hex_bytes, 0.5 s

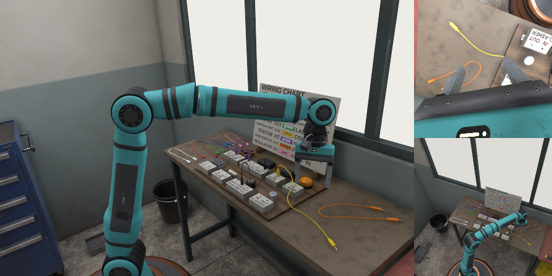R 286 522 808, -9 98 -20, -90 0 43, 80. Base. Camera 658, -4 39 92, 100 10 0

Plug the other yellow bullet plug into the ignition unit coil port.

93F6F786394395C3E3463800800800
